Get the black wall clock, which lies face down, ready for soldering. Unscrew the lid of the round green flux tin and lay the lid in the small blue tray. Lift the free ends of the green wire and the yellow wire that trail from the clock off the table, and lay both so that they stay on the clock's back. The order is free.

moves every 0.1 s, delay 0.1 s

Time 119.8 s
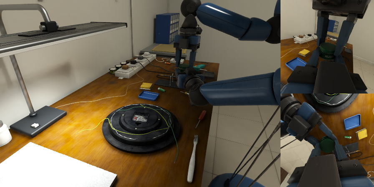C527 R547561430499600499416500554048e623522415 L547566434497500600600500503048e588522322

L500500500500500500522
hold
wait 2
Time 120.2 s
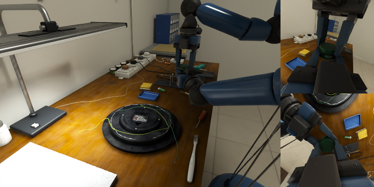C527 R547562430499600499416500554048e623522415 L547567434497500600600500503048e588522322

hold
hold
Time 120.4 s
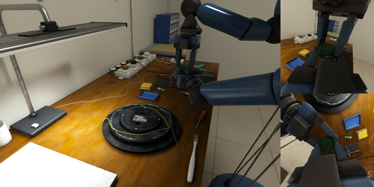C527 R547562430500600499416500554048e623522415 L547566434497500600600500503066e588522322

hold
hold
L501500487500500502500
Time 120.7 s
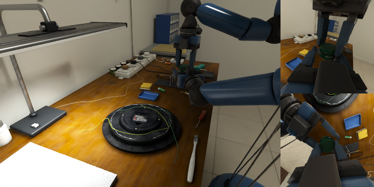C527 R547562430500600499416500554048e623522415 L547566434497500600600500503070e588522322

L502500465500500506500
R500499499 L503499449499500509460
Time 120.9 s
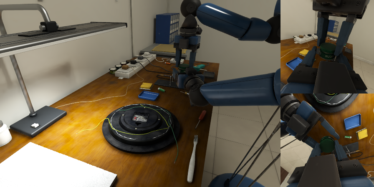C527 R547562431500600499416500554048e623522415 L547566432497500600600501503070e589523320

L502499445498500511460
R502505500 L498499450492501515460
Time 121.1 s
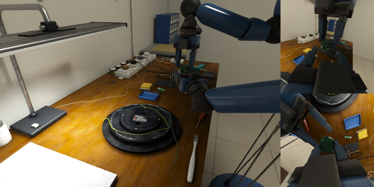C527 R547562431500600499416500554048e623522415 L547567421497501600600508503070e595523313

R506518503 L493501456484502520463
R507520503500501500500 L490502462478503522500
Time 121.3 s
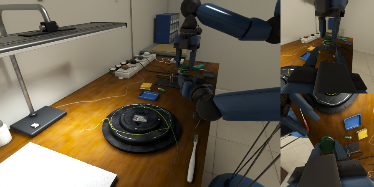C527 R547562430500600500416500554048e623522415 L546566410497505600598519502049e601523308

R504510502 L489502465475505521500
L488502467474506518500
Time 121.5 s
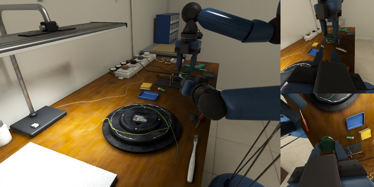C527 R549567431500600499416500555048e626522414 L544567401497521598593535495026e607522305

L488503467474507515500
L489503468473507512500
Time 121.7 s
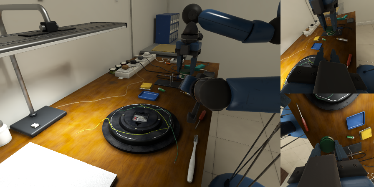C527 R549568431500600499416500555048e626522414 L542567394497538592587546483026e611521305

L490503468473507509500
R500500500 L490503468473506506500
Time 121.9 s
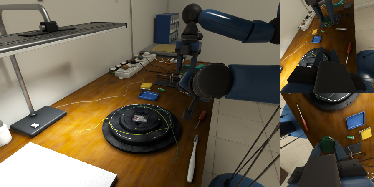C527 R549568431500600500416500555048e626522414 L539568387497556583581550469026e612521305

L490502468473505503500
L490501467472503500500
